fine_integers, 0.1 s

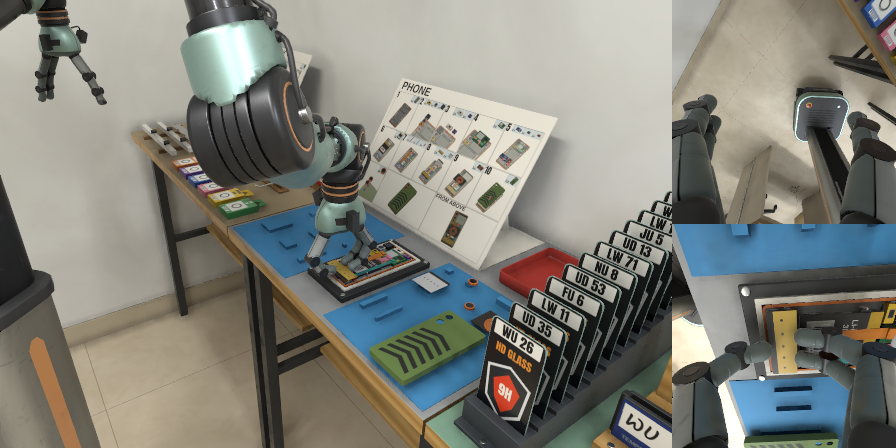R 286 -340 801, 2 0 -100, 77 -64 1, 19, tips 0 -19 129, 12 17 130, -12 17 130. L 469 332 1027, 0 0 -100, 0 -100 0, 126, tips 0 75 145, 12 -74 147, -12 -74 147. Base. Camera -427 -546 1283, 85 26 -46, 29 -96 0
28644,-34008,80138,28397,13255,230,1928,0,-1922,12877,1151,1707,13002,-1152,1724,12972,46902,33202,102701,31403,-4,-23,12610,0,7514,14544,1152,-7407,14653,-1151,-7408,14653,0,0,0

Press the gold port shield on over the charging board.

28615,-33951,80155,28415,13251,206,422,0,-1622,12806,1152,1529,12937,-1152,1524,12946,46914,33226,102738,31405,-2,-22,12610,0,7515,14544,1152,-7410,14652,-1152,-7410,14652,-1,-4,-1
